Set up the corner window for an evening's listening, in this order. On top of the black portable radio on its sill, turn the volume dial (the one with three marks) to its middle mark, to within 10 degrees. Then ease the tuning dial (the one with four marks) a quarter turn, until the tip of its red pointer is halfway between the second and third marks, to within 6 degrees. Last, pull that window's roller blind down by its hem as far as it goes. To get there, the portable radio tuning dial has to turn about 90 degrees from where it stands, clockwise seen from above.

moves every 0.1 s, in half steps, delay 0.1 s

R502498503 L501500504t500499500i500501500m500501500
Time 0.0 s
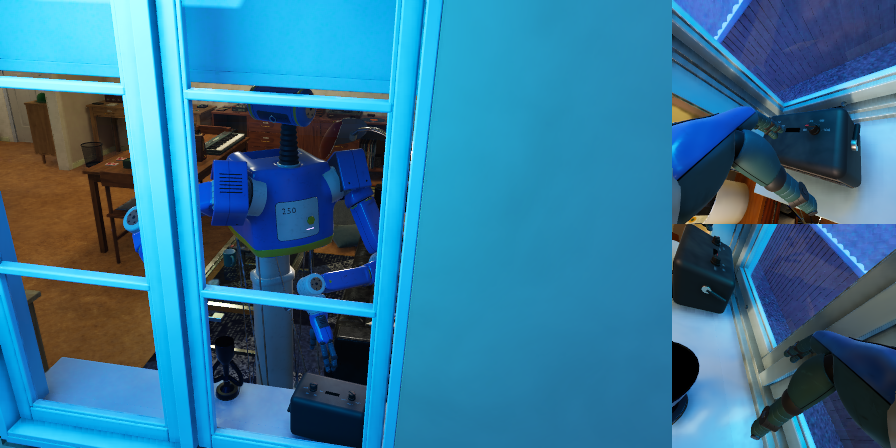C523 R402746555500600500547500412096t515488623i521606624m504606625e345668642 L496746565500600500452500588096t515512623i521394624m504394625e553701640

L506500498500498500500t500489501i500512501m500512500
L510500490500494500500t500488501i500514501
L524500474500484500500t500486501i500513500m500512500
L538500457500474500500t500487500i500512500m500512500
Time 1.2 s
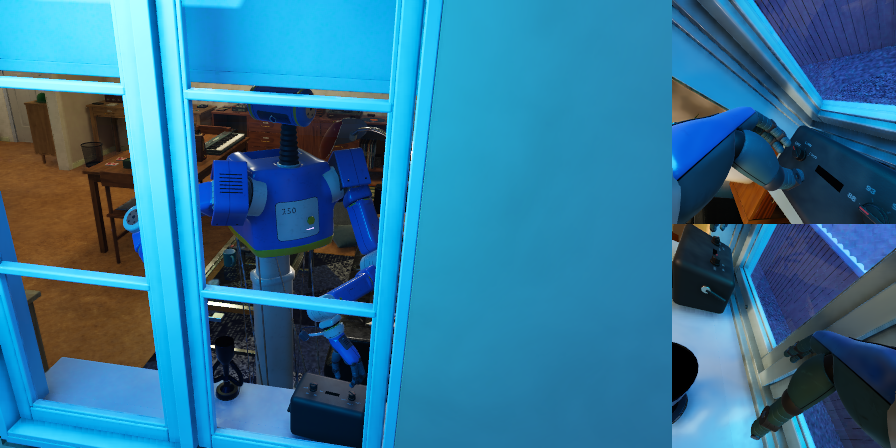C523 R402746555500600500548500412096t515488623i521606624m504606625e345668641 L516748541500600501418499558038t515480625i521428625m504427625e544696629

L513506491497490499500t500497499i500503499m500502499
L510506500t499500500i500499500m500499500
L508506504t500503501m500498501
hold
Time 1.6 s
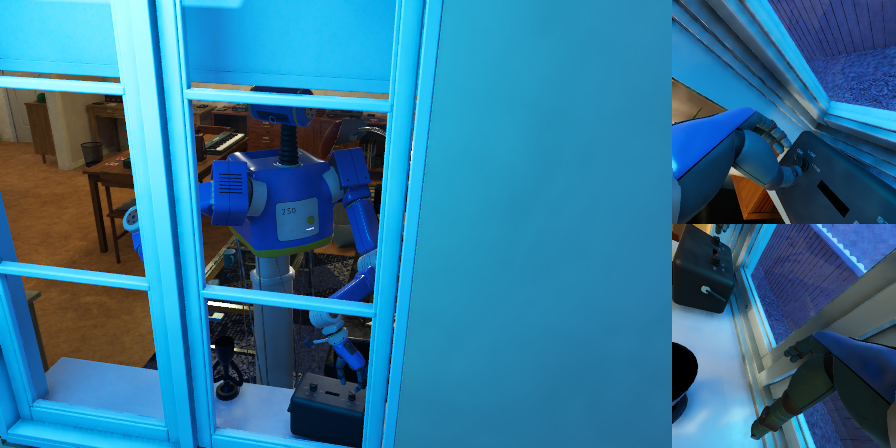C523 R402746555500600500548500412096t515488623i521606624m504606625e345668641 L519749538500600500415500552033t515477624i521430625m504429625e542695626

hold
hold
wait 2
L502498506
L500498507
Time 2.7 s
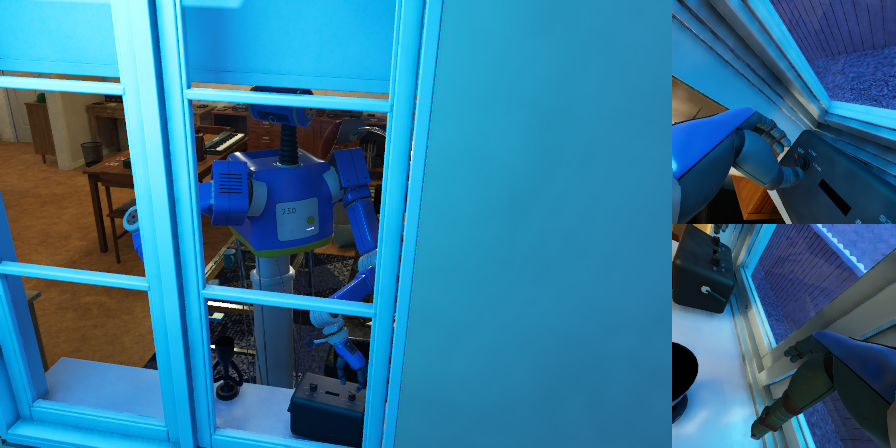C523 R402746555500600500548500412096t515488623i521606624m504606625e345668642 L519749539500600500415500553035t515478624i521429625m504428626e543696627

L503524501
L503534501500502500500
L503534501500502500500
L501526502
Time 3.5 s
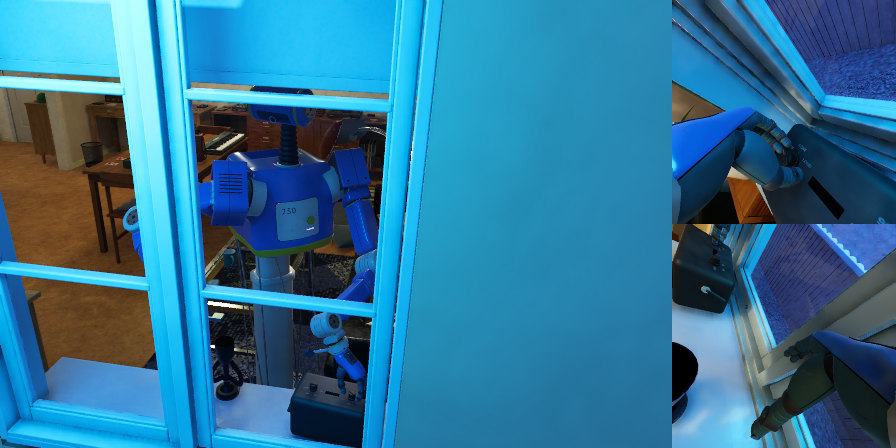C523 R402746555500600500548500412096t515488623i521606624m504606625e345668641 L520758538500600500416500555035t515478624i521429625m504428626e540697627

hold
hold
hold
L499500503t500494500i500504500m500506500
L499502503
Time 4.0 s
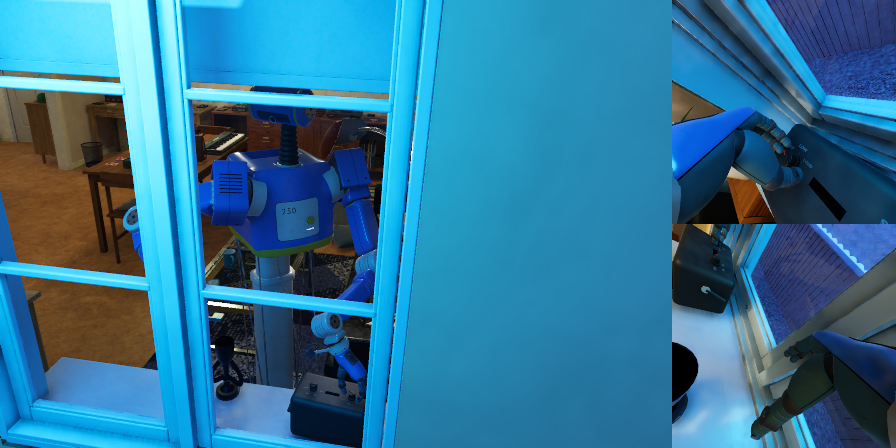C523 R402746555500600500548500412096t515488623i521606624m504606625e345668642 L520758538500600500416500554035t515478624i521429625m504428626e540697627

Lt500495500i500504500m500506500
L502500503t500495500i500504500m500506500
L502500503i500504500m500506500
Lt500496500i500504500m500506499
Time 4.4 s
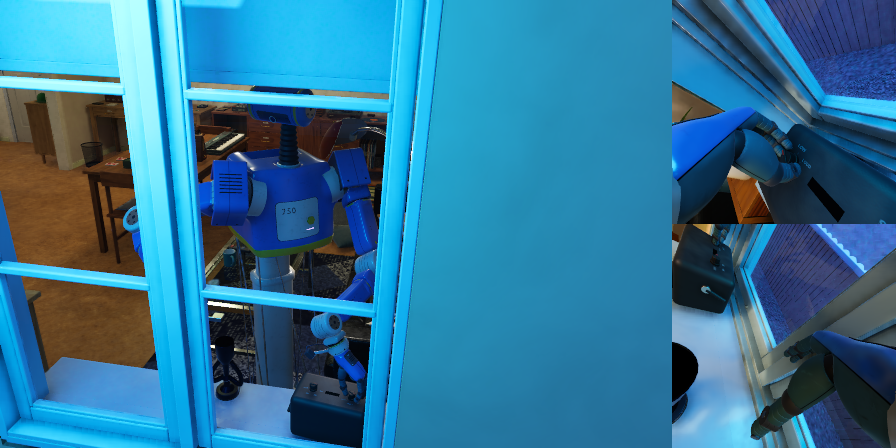C523 R402746555500600500548500412096t515488623i521606624m504606625e345668642 L520758538500600500416500555021t515471625i521434625m504437626e540697627

Lt500501499i500505500m500506499
Li500505500m500501499
Lt499501500i500505500
Lt500491499i500503499m500503499
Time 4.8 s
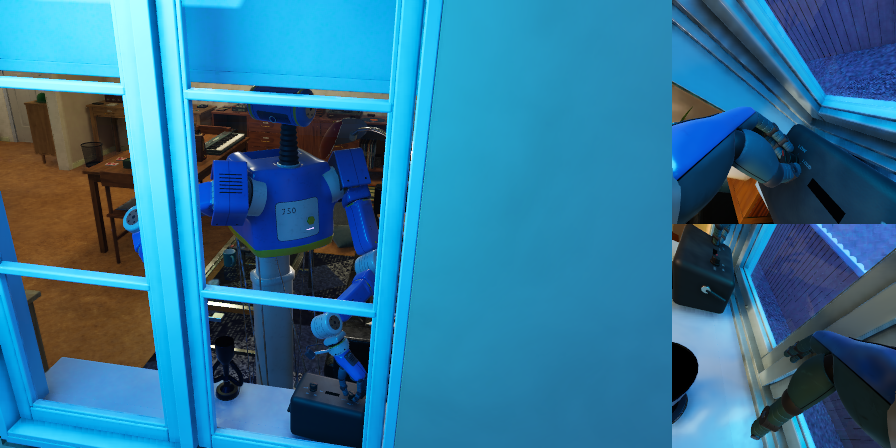C523 R402746555500600500548500412096t515488623i521606624m504606625e345668641 L520758538500600500416500554019t516472624i521439626m504439625e540697627

Lt501484496i500506497m500505498
L499498506500502500500t501484495
L502500506500508500500t500487496i499506498m500506498
L502500506498518501500t499490497i499503499
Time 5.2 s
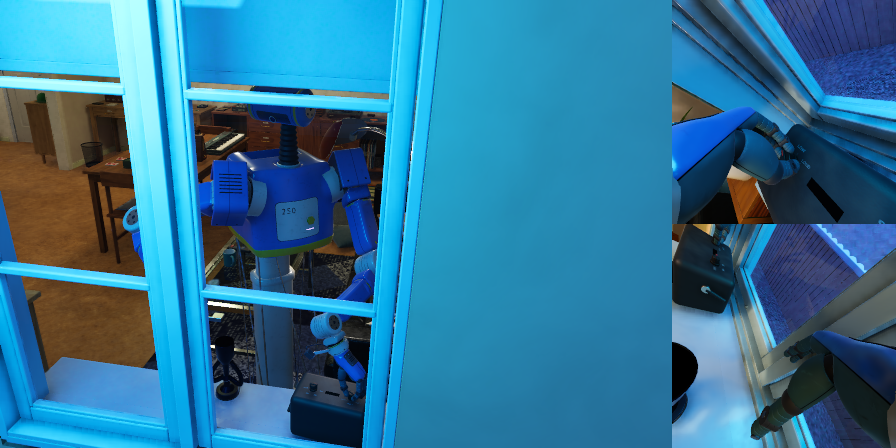C523 R402746555500600500548500412096t515488623i521606624m504606625e345668642 L520758538500600500417500555011t517467623i521443624m504439625e540697627

L503500505498530501500m501508497e519490496
L502500506500542500500t499488497i500504499m501508497
L502500506501550502500t499486496i500506498m501509497
L502500506501552502500t498485494m501509496
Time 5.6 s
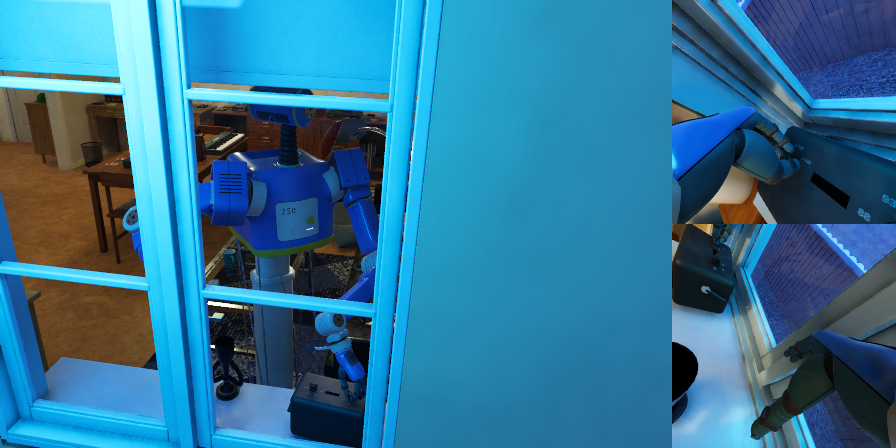C523 R402746555500600500548500412096t515488623i521606624m504606625e345668642 L519758538501600500431501572011t518467624i521443624m504440625e546696629

L502500506501552502500t498485494i499507497
L502500506500550500500
L502500506498550501500t497485495i499506498
L502500506499552503500e529474492
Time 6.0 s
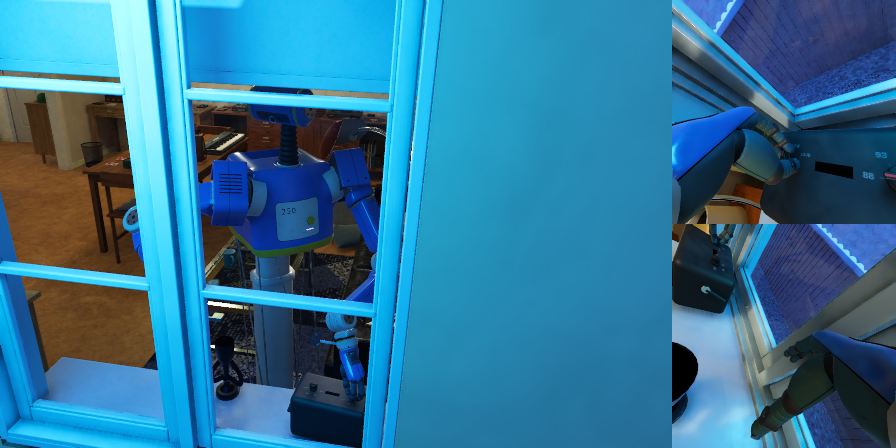C523 R402746555500600500548500412096t515488623i521606624m504606625e345668642 L519758538501600500459500591011t518467623i521443624m504440625e554695633

L503500505501552502500
L503500505501550502500
L503500505500546500500
L503500505500540500500
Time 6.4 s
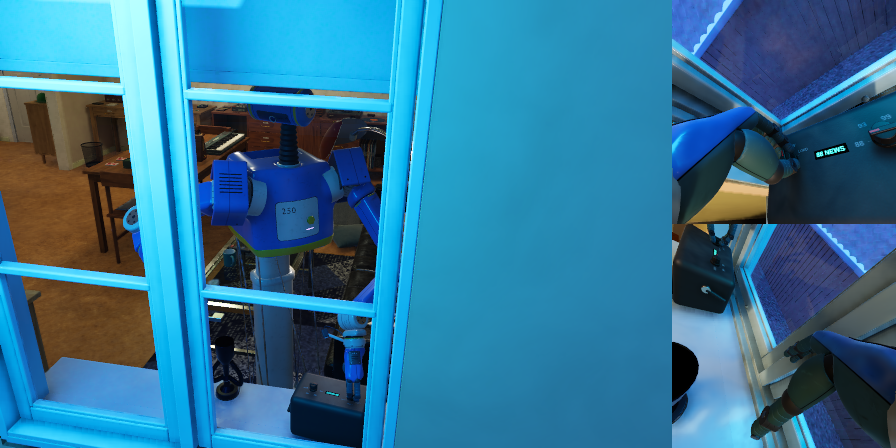C523 R402746555500600500548500412096t515488623i521606624m504606625e345668642 L519758538500600500492500600011t517467624i521443624m504439625e562690634

L505500504500530500500
L505500504501518502500
L505500504500510500500t496485495m501510496
L505500504500504500500
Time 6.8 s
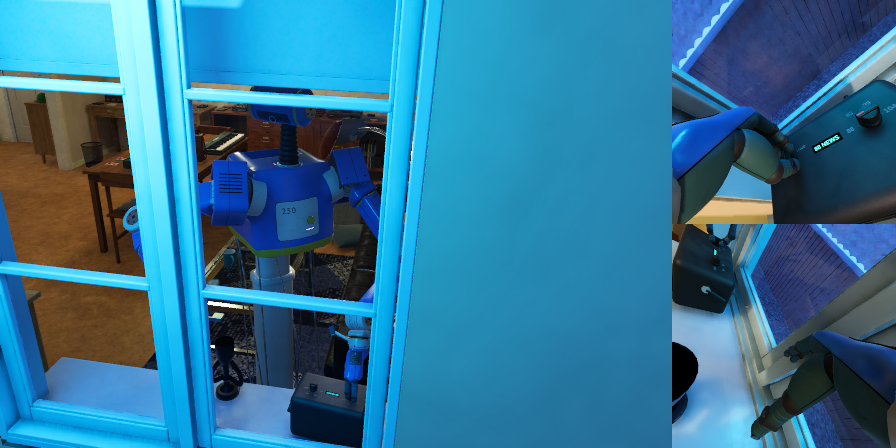C523 R402746555500600500548500412096t515488623i521606624m504606625e345668641 L519758539500600500510500599011t517467624i521443624m504439625e566687634

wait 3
L505500504t498492498i500503499m500505498
L505498504t500501500i500501500m500501500
Lt500502500i500498500m500498500
L505496504t500504500i500496500m500495500
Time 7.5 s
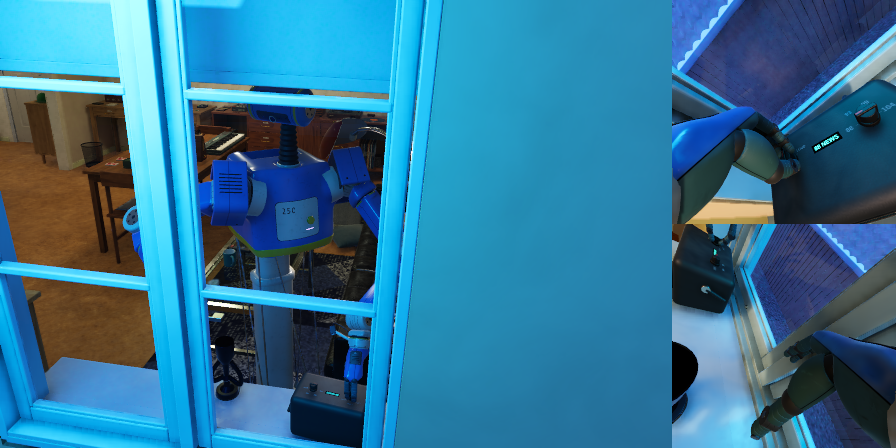C523 R402746555500600500548500412096t515488623i521606624m504606625e345668641 L519758539500600500512500599013t518468624i521442624m504439626e566686634

Lt499510500i500488500m500490499
L504492502500498500500t498511500i500486501m500489500
L501486502500494500500t498506500i499487501m500493500
L498478504500486500500i500495500m500498500
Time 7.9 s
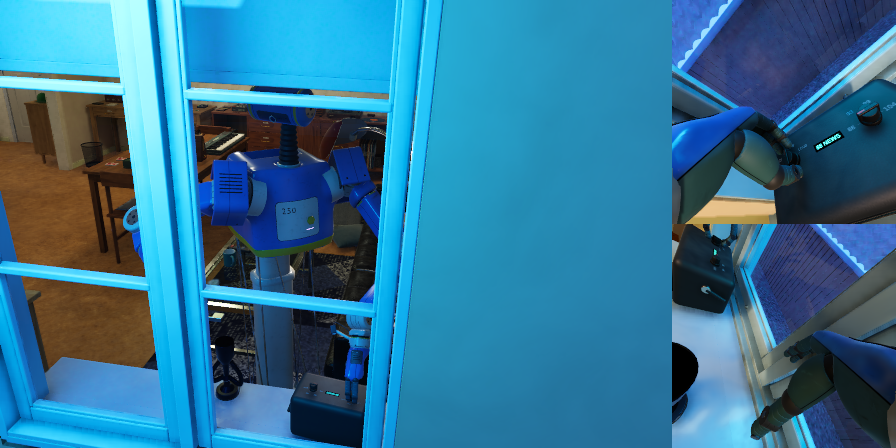C523 R402746555500600500548500412096t515488623i521606624m504606625e345668641 L520757539500600500511500599034t516478624i521430625m504428625e566686634

L492468506500468500500i500501500e477506484
L487462506500448500500i500502500m500501500e465514480
L477462509500438500500
L467470513500436500500
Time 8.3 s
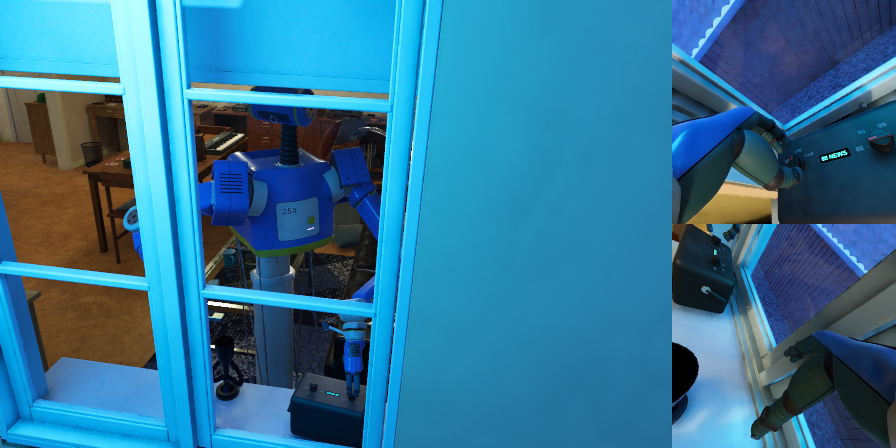C523 R402746555500600500548500412096t515488623i521606624m504606625e345668641 L518751539500600500486500599035t515478624i521428625m504428625e565688633

L459480514500436500500
L457488515500436500500
L457494515499436498500
L456498518499436498500e400510459
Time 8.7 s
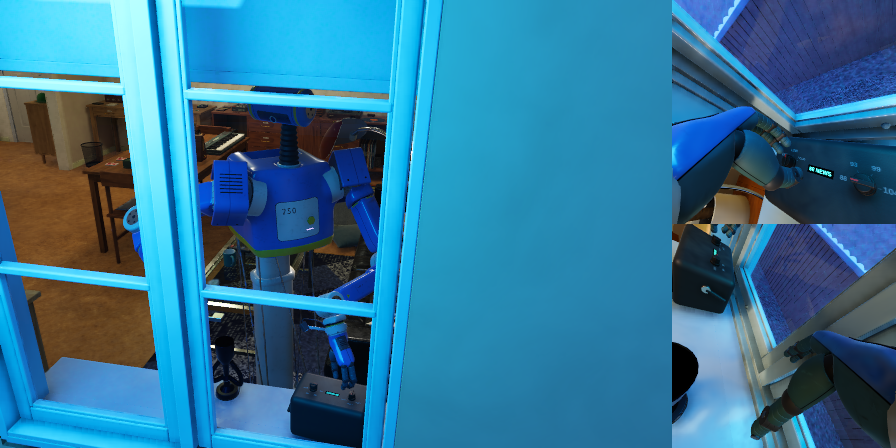C523 R402746555500600500548500412096t515488623i521606624m504606625e345668641 L510747541499600500445499584035t515478624i521428625m504428625e553694630

L456502518502436499500e396502457
L455504516502436499500e400488452
L455504516500436500500e407472445
L458504517499436498500e415456439
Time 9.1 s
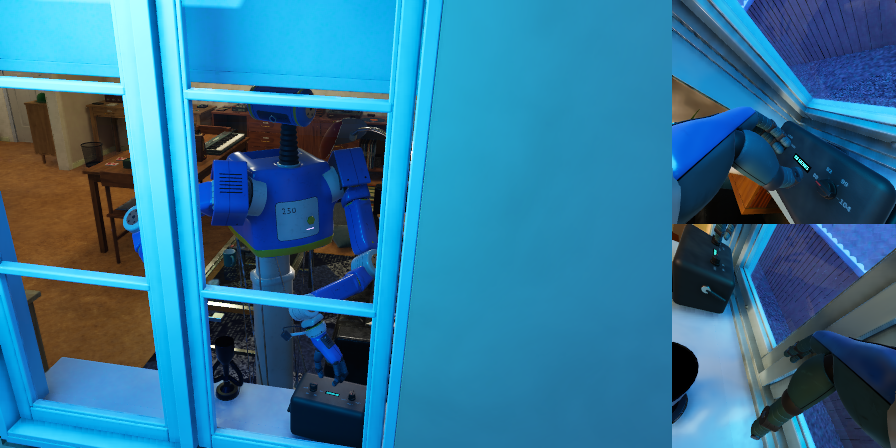C523 R402746555500600500548500412096t515488623i521606624m504606625e345668641 L501748543499600501415499552035t515478624i521428625m504428625e537696625

L460506515500436500500e412450442
L464508515500440500500e408452451
L473506514500456500500e422458464
L486506512500472500500e440466476
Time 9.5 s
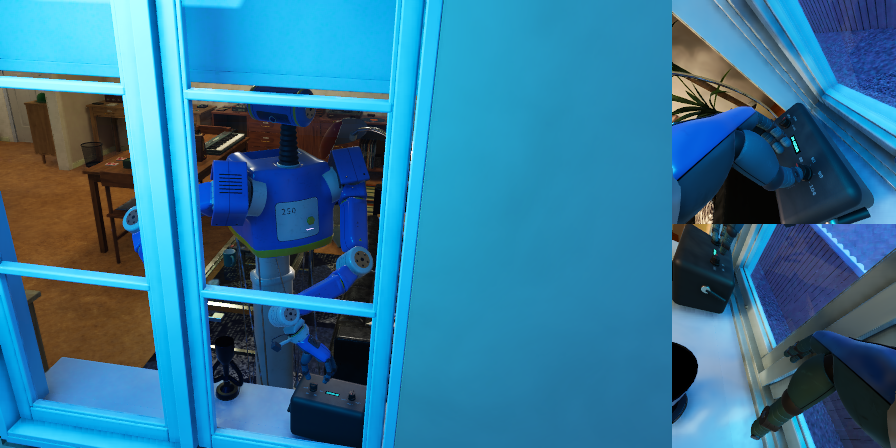C523 R402746555500600500548500412096t515488623i521606624m504606625e345668642 L493749545500600500401500513035t515478624i521428625m504428625e523689616

L500506510500486500500e462476483
Le472482488
L505502507
L503500505
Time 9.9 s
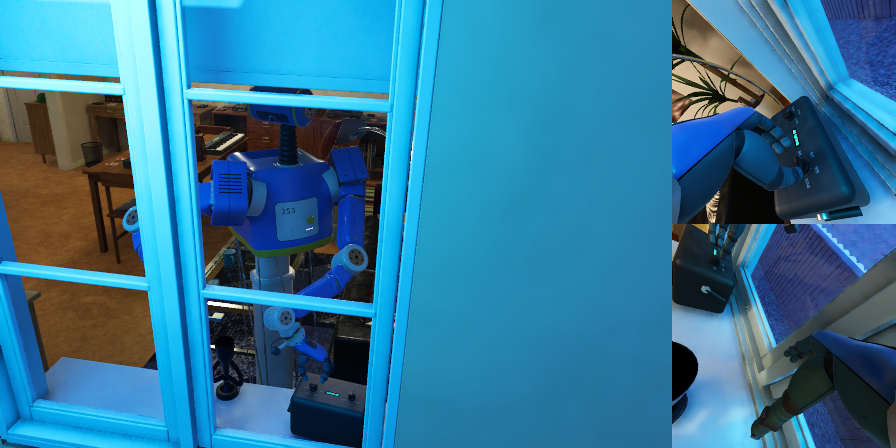C523 R402746555500600500548500412096t515488623i521606624m504606625e345668642 L492751546500600501400500504035t515478624i521428625m504428625e519686614

hold
hold
L499508506
L497518507e466482489
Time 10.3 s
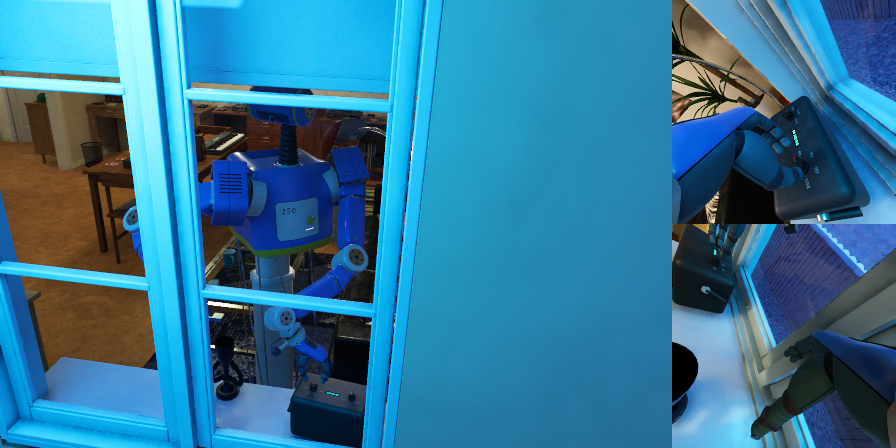C523 R402746555500600500548500412096t515488623i521606624m504606625e345668642 L492751546500600501400500504035t515478624i521428625m504428625e519686614

L497526507e464476486
L499526506498502501500e465476485
L501520504e465480488
L502512506e466482489
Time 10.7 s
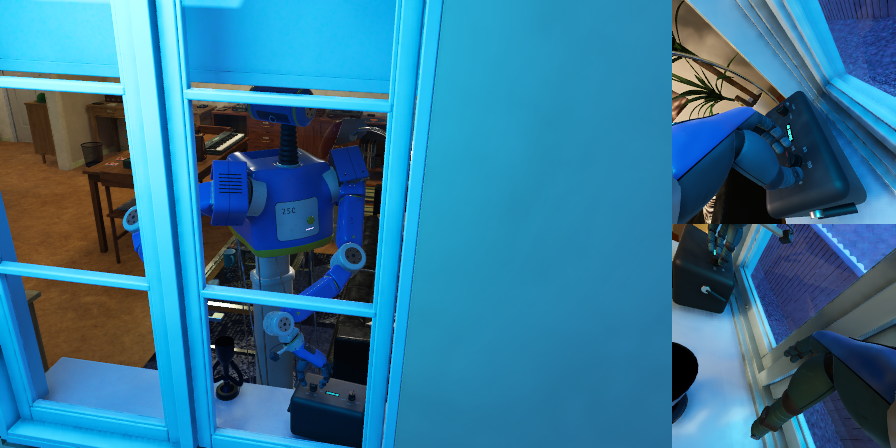C523 R402746555500600500548500412096t515488623i521606624m504606625e345668642 L491756546500600500400500505035t515478624i521428625m504428625e518685612

L502504506e469484490
L503502508e472484490
hold
L505498507
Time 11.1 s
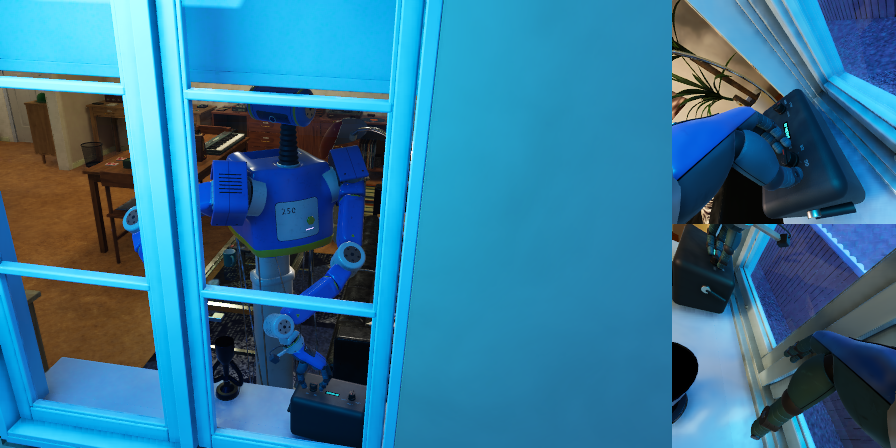C523 R402746555500600500548500412096t515488623i521606624m504606625e345668642 L491758546500600500400500505035t515478624i521428625m504428625e518684612

hold
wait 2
L503500508t500496500i500504500m500505500
L505502507
Lt500496500i500504500m500505500e469484490
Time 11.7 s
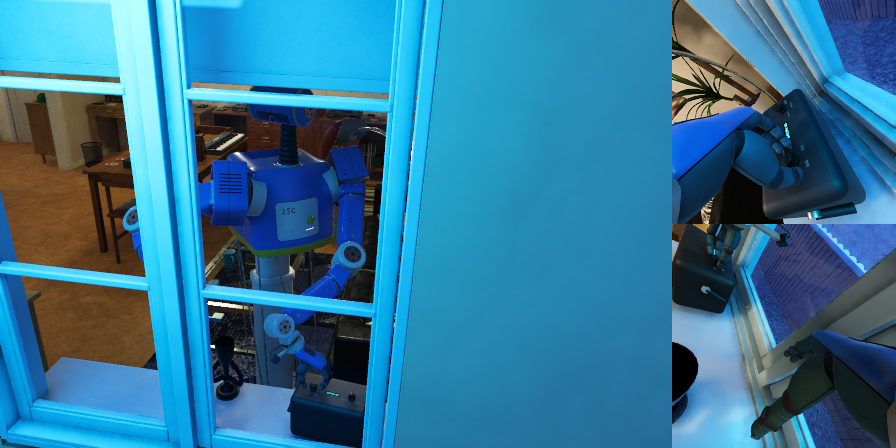C523 R402746555500600500548500412096t515488623i521606624m504606625e345668642 L491758547499600500400499505033t515477624i521429625m504429625e518683611

Lt500497500i500504500m500505500
Lt499497500i500504500m500505500
Lt499497500i500504500m500505500
Lt500496500i500504500m500505500
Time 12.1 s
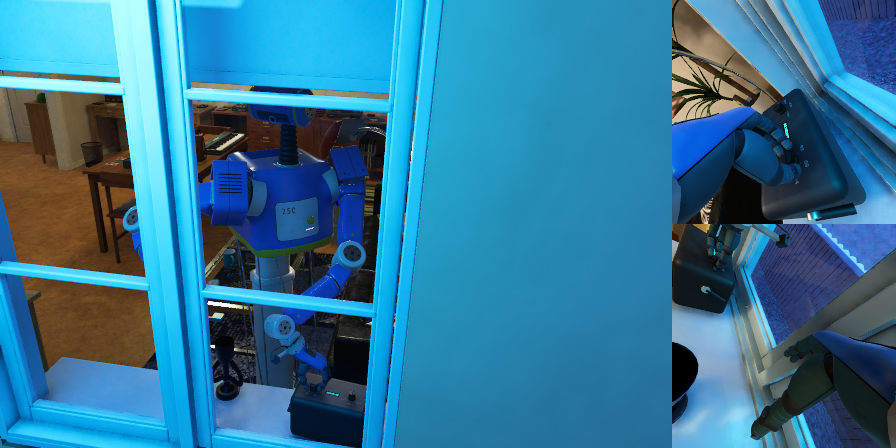C523 R402746555500600500548500412096t515488623i521606624m504606625e345668642 L492758546500600500400500505023t515473624i521435625m504436625e518682611

Lt500499500i500504500m500505500
Lt500501500i500504500m500500499
Lt500496499i500502499m500502499
Lt501487497i500505498m500504498
Lt501482495i500508497m501506498
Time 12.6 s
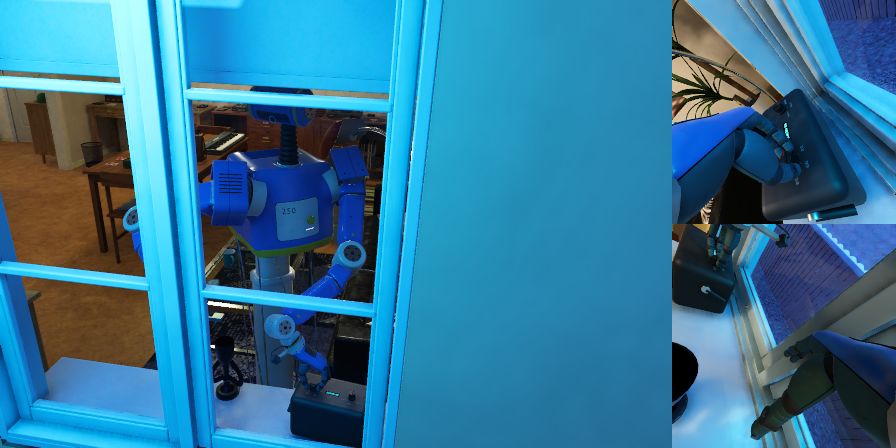C523 R402746555500600500548500412096t515488623i521606624m504606625e345668642 L492758546500600500400500505019t515472624i521439625m504439625e518682611

L502498506499508498500t500487496i500507498m501505498
L502498506499516498500t499488496i499507498m501506498
L502500506498528501500t499490497i499504499
L502500506499538503500
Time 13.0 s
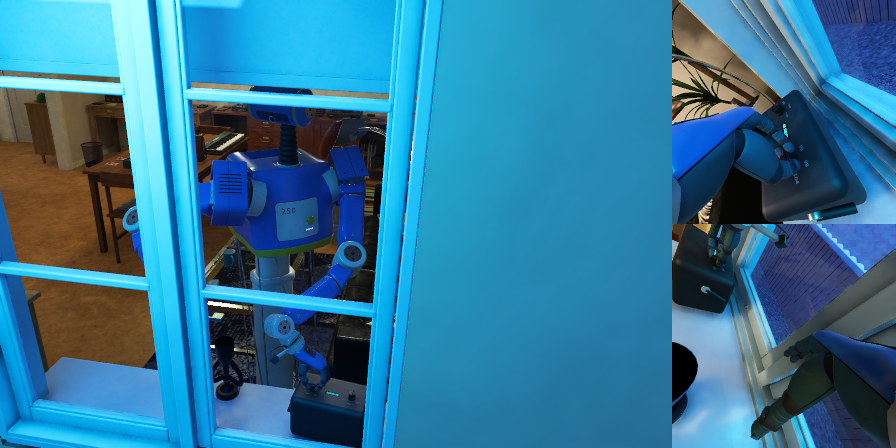C523 R402746555500600500548500412096t515488623i521606624m504606625e345668642 L491758546501600500401501510012t517467623i521442624m504439625e519683611

L502500506501544502500t498490497m500507497
L499500506500546500500t498487496i500504498m500508497
L499500506500546500500t498485495i500505498
L500500507498546501500i500506498m501508497
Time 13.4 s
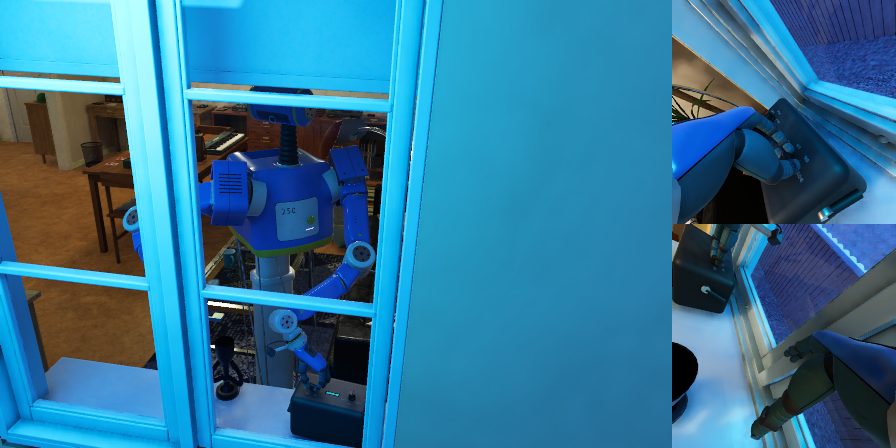C523 R402746555500600500548500412096t515488623i521606624m504606625e345668642 L491758546500600500407500537012t517467624i521442624m504440625e527683612

L502500506498546501500e524486493
L502500506500544500500m501509496
L501500504501544502500
L501500504501546502500
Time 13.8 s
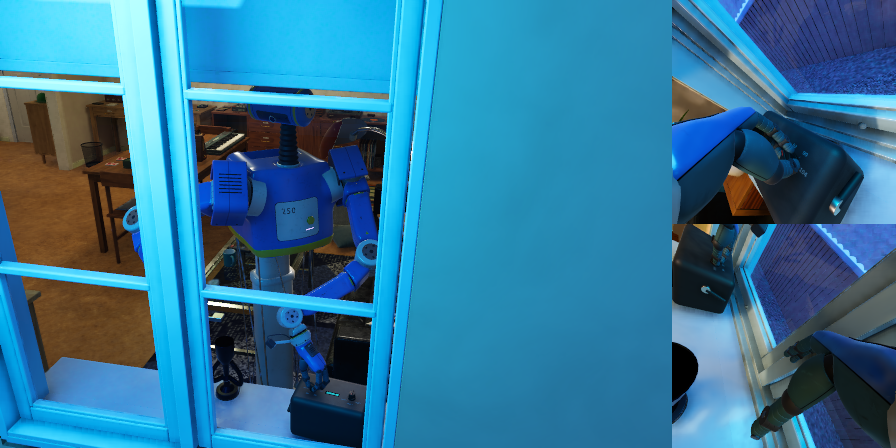C523 R402746555500600500548500412096t515488623i521606624m504606625e345668642 L491758547501600500422501563011t517467624i522443624m504439625e536681612

L502500506499546503500
L502500506498546501500t497485495i499505498
L502500506500546500500e517480493
L502500506500546500500
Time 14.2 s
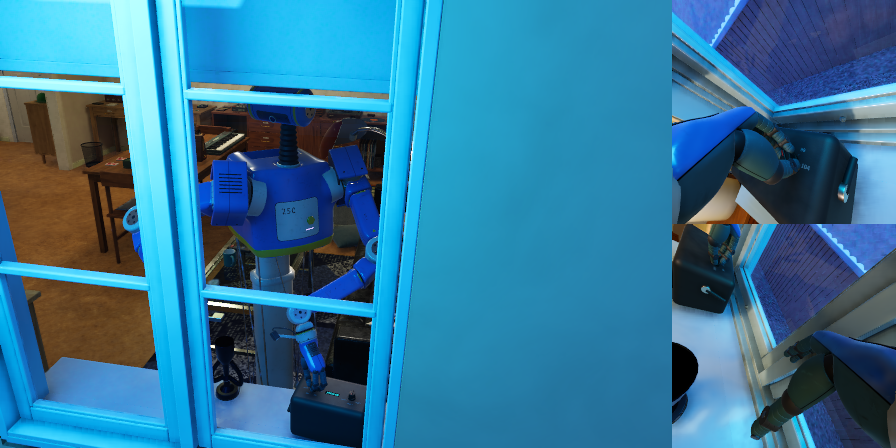C523 R402746555500600500548500412096t515488623i521606624m504606625e345668642 L491758547500600500445500584011t517467624i522443624m504439625e544679613

L502500506500544500500
L503500505500544500500
L503500505500544500500e512478492
L503500505501544502500
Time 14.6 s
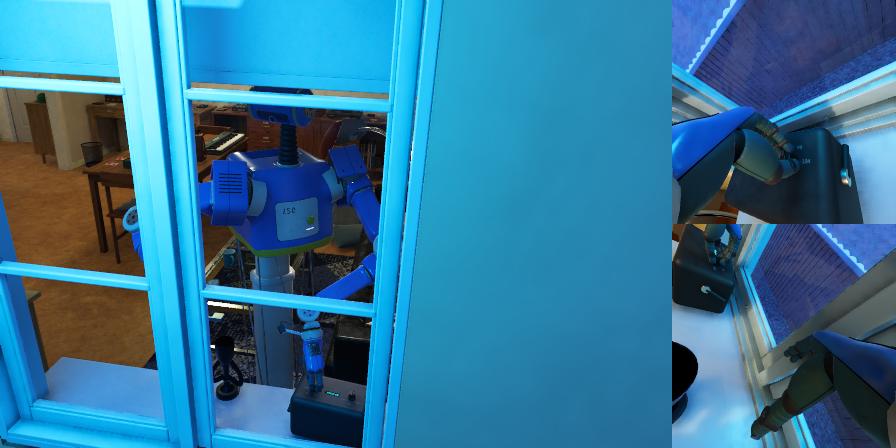C523 R402746555500600500548500412096t515488623i521606624m504606625e345668642 L490758547500600500473501596011t517467624i521443624m504439625e551674613

L503500505501542502500t496486495
L503500505500536500500
L503500505500526500500
L504500502500516500500
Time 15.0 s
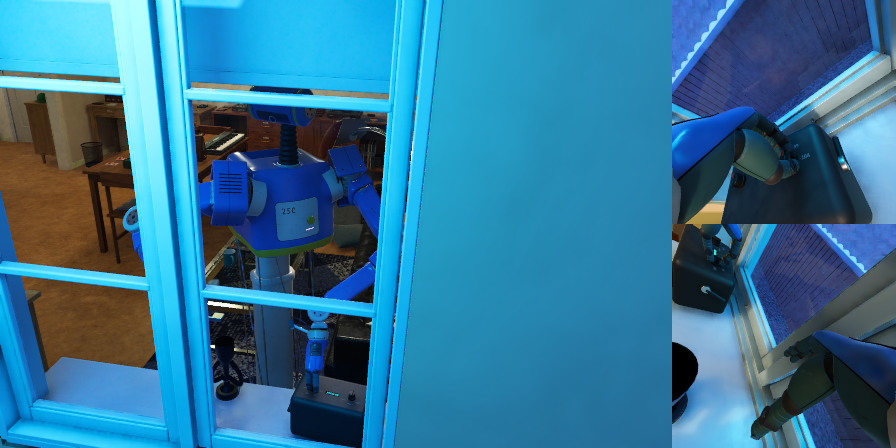C523 R402746555500600500548500412096t515488623i521606624m504606625e345668642 L490758548500600500501500600011t516467624i521443624m504439625e556670613

hold
hold
hold
Lt498493498i500502499m501505498
L505498504t500499500i500500501m500501500
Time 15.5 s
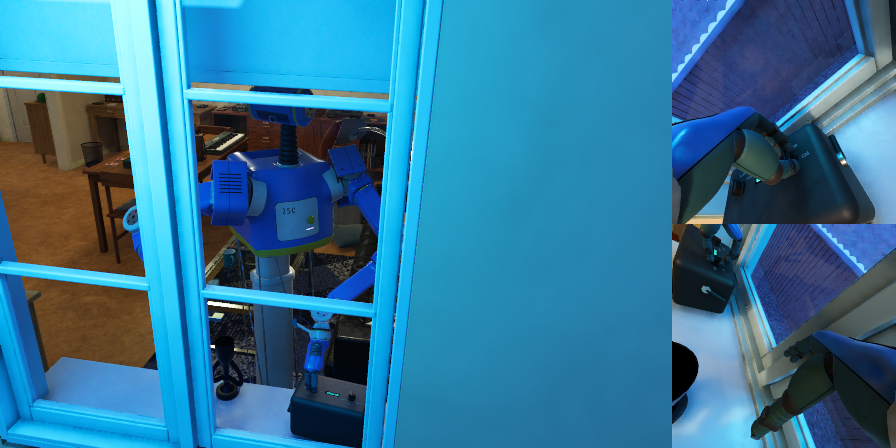C523 R402746555500600500548500412096t515488623i521606624m504606625e345668642 L490758547500600499509501600011t516467624i521443624m504439625e557669613

Lt500502500i500498500m500498500
L504496502t500504500i500496500m500496500
L504496502t499510500i500489500m500490500
L504494502500500500500t498511500i500486501m500490500
L503486505t498510500i499488501m500494500e485488486
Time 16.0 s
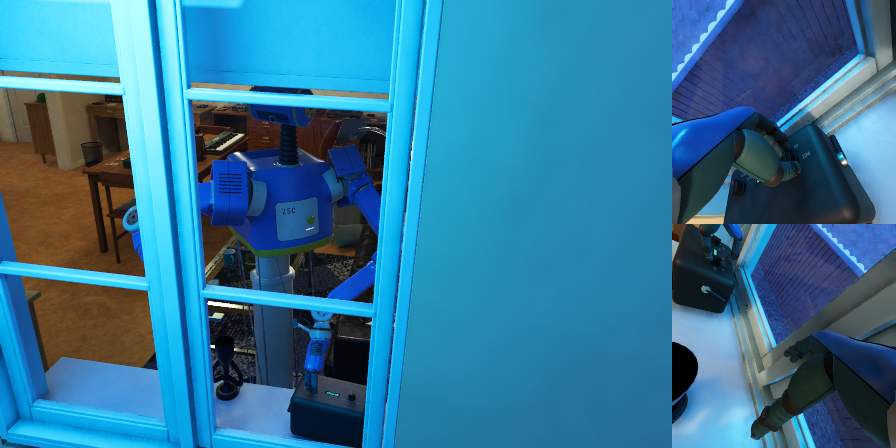C523 R402746555500600500548500412096t515488623i521606624m504606625e345668642 L491758547500600500509500600021t517472624i521438624m504434625e557669613

L503474505t499503501i500496501e489480483
L507450507499502491500t500499500e491460477
L514428510498506479500e494444473
L521398513494510463500i500501500e487416463
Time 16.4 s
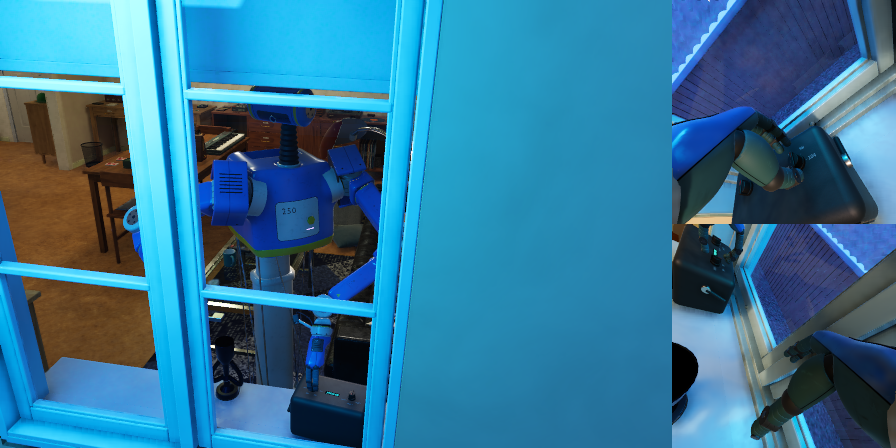C523 R402746555500600500548500412096t515488623i521606624m504606625e345668642 L492753548501600500509500600037t515480625i521428626m504428625e558664612

L526380514494512448500e472396456
L525368515493514440500e456384453
L520368515493514437500e445386458
Re497500478 L516368513492514435500e436394466
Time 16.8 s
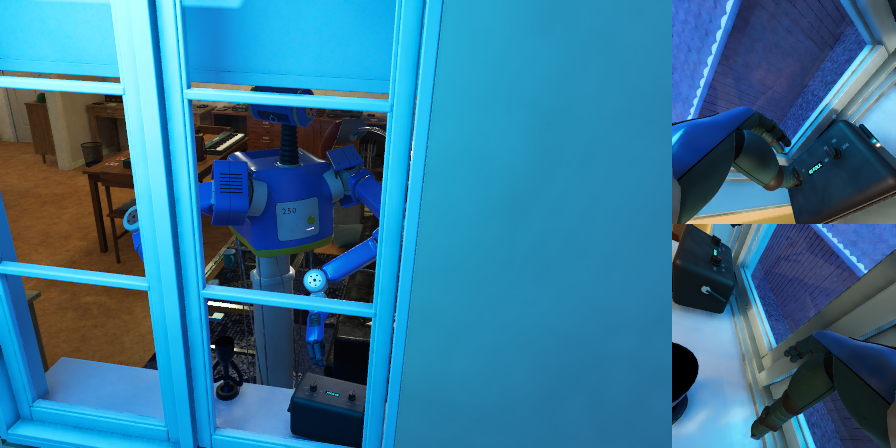C523 R402746555500600500548500412096t515488623i521606624m504606625e345668642 L497731549531595494517501599035t515478624i521428626m504428625e557645605

L513366513492516435500e428396472
L509366513492516435500e426400480
L507366514493514437500e424404489
L505366514492514438500e425410496
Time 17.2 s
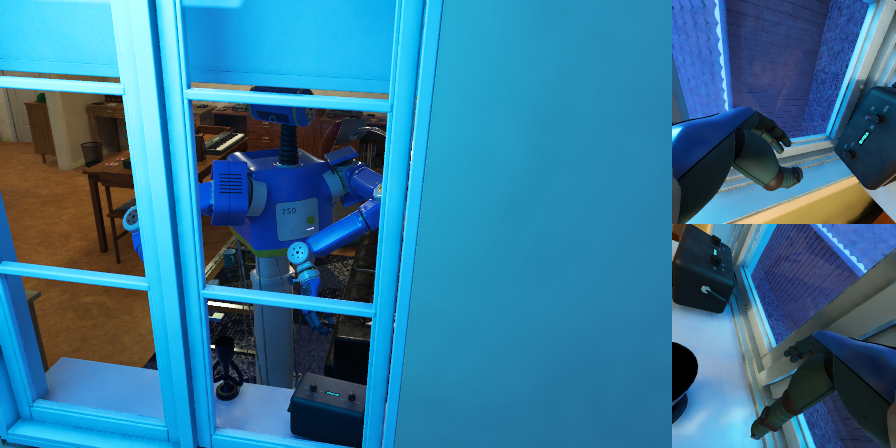C523 R402746555500600500548500412096t515488623i521606624m504606625e345668641 L501704550567573484527497596035t515478624i521428626m504428625e547623601

L502368513492514438500e425412503
L501368512490514436500e425416510
L498370511492514435500e426420516
L495370511490514436500e429422524
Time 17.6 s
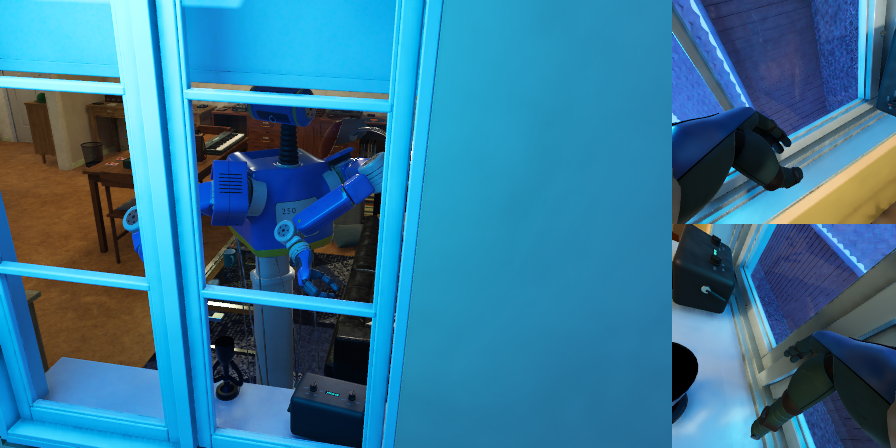C523 R402746555500600500548500412096t515488623i521606624m504606625e345668641 L503676552588538473533489594035t515478624i521428626m504428625e535604602

L493370512492514438500e434424531
L491372511492514438500e438428537
L488372511492514438500e439426546
L485372510492514438500e424418562
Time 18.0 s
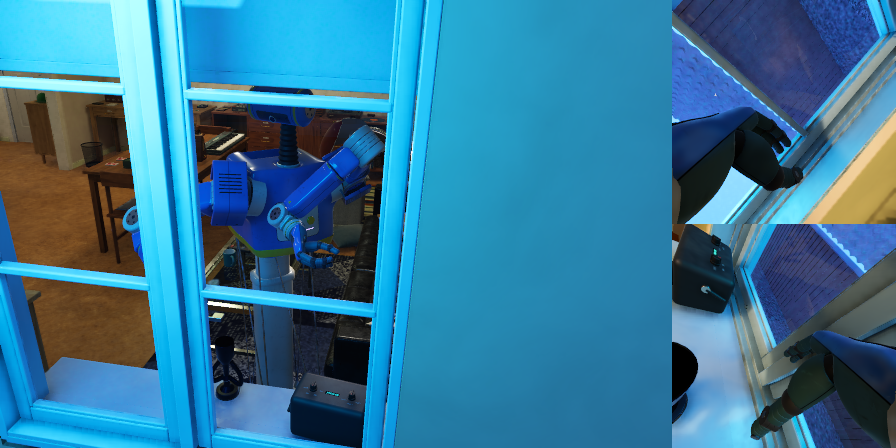C523 R402746555500600500548500412096t515488623i521606624m504606625e345668641 L501649553593497463536479591035t515478624i521428626m504428625e525586610

L482370510492514438500e428420571
L479370512490514439500
L476372511490516439500e472452558
L475372510492516438500
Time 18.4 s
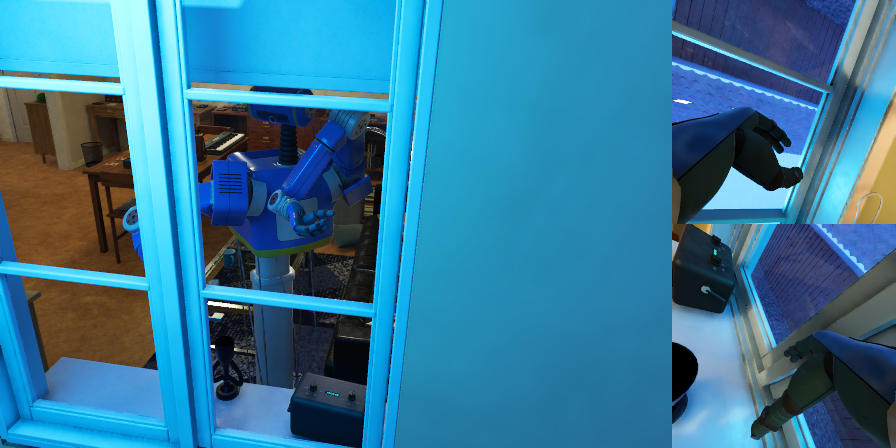C523 R402746555500600500548500412096t515488623i521606624m504606625e345668641 L497622553579458455534469589035t515478624i521428626m504428625e514570624

L473374506492514438500e497462553
L468374507492514438500e526476535
L464376508492514438500e560490517
L460378508492516438500e578500507
